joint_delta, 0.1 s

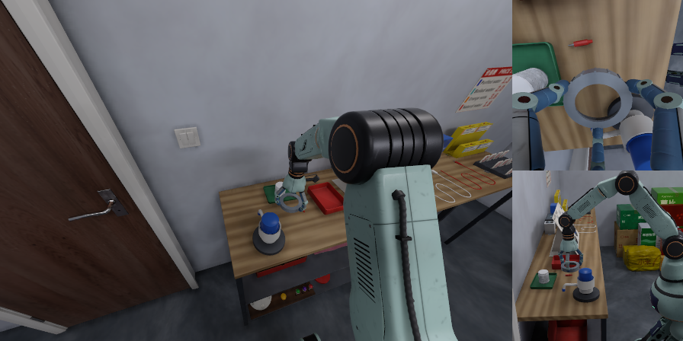R joints 14 25 96 3 51 -156, 484 -118 112, -1 1 -100, -77 63 1, 90, tips 0 -52 146, 46 26 147, -45 27 146. Torso joints 265. Base. Camera 55 183 677, 75 -25 -62, -31 -95 0

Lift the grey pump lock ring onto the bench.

R500548519502432502485t500534492i455474483m543475485 B500500500
